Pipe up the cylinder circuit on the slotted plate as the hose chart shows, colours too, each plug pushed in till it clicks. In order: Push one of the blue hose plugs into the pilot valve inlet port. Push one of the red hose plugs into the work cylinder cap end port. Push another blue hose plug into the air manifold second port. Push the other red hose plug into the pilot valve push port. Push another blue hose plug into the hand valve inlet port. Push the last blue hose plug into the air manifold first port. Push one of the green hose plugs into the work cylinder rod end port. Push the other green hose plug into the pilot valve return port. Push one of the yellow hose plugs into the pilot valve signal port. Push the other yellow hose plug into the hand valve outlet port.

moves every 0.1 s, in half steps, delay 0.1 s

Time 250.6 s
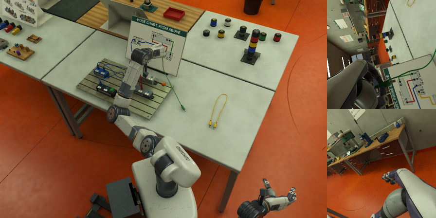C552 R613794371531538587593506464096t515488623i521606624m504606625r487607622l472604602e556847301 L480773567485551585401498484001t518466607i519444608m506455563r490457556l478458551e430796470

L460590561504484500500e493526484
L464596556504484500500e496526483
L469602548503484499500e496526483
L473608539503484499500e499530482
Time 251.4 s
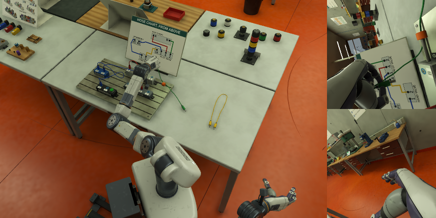C552 R613794371531538587593506464096t515488623i521606624m504606625r487607622l472604602e556847301 L469813583470547583406500466001t518466606i519444608m506455563r490457556l478458551e430808463

L497564501t501492496i502509496
L498546499
L502524501t501491496i499509495l501500500
Lm500500501
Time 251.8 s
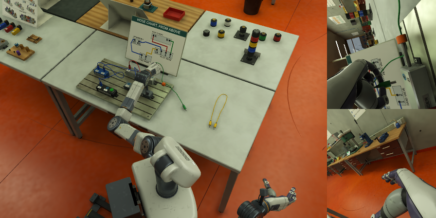C552 R612794371531538587593506464096t515488623i521606624m504606625r487607622l472604602e556847301 L468823583469547583406500465002t518466607i520444608m506455562r490457555l478458550e430811462

hold
hold
hold
hold
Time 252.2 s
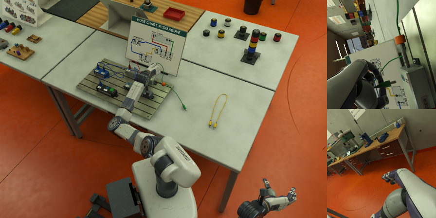C552 R612794371531538587593506464096t515488623i521606624m504606625r487607622l472604602e556847301 L468823583469547583406500465002t518466607i520444608m506455563r490457555l478458550e430811462

hold
hold
hold
hold
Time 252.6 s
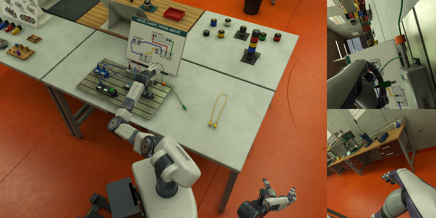C552 R613794371531538587593506464096t515488623i521606624m504606625r487607622l472604602e556847301 L468823583469547583406500465002t518466607i520444608m506455563r490457555l478458550e430811462

hold
hold
hold
L501510498507500499500
L503520499512500498500
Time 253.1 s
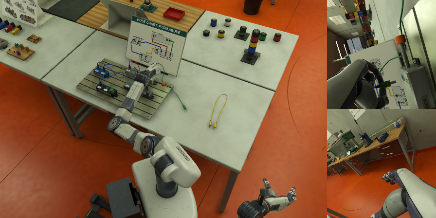C552 R613794371531538587593506464096t515488623i521606624m504606625r487607622l472604602e556847301 L469823583470546583406500466002t518466607i520444608m506455563r490457555l478458550e430811461

L503524499513500499500
L504516502511502500500
L502514501
L500510500
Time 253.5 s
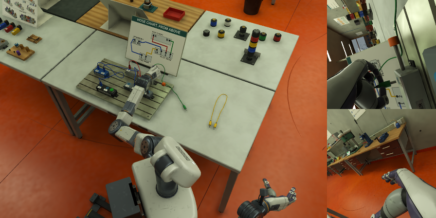C552 R613794371531538587593506464096t515488623i521606624m504606625r487607622l472604602e556847301 L469827583470540587406503466002t518466607i520444608m506455563r490457555l478458550e431815459

L500510500
L500510500
L496508494t502490496
L494506489
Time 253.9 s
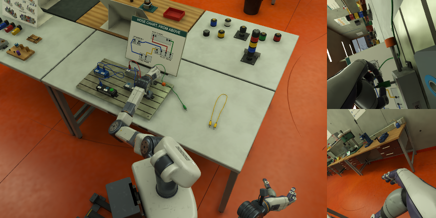C552 R613794371531538587593506464096t515488623i521606624m504606625r487607622l472604602e556847301 L469829583470540587406503466002t518466607i520444608m506455563r490457555l478458550e431815459

L493508491t502490495i500510494
L494512498t502488494i501512493
Lt502486492i502513492
Lt502484491i503514491
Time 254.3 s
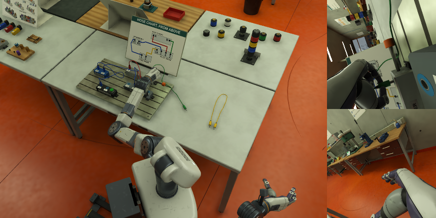C552 R613794371531538587593506464096t515488623i521606624m504606625r487607622l472604602e556847301 L468829582471540587406503466002t519466607i518444608m506455563r490457555l478458550e430816458

Lt503482490i504516490
Lt503481489i504517488
Li504517489
hold
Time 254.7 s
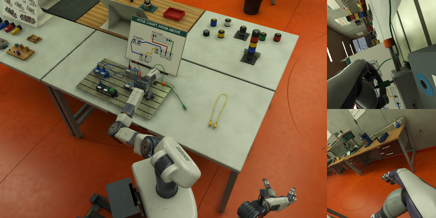C552 R612794371531538587593506464096t515488623i521606624m504606625r487607622l472604602e556847301 L468829582471540587406503466001t519466606i519444608m506455563r490457555l478458550e430816458

L499508502500500500500t504474483i506523483l500501501
L498510504t504473481i506524481
L497514503501500498500t504472480i506525480
L497518503500500496500
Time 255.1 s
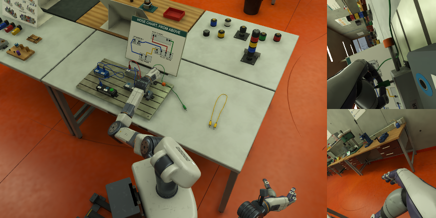C552 R612794371531538587593506464096t515488623i521606624m504606625r487607622l472604602e556847301 L468829582471539587406504467001t519465606i519444607m506455563r490457556l478459551e430816458

L496524500500500494500
L495526502501500492500
L493530501501500492500
L492534503501498492500
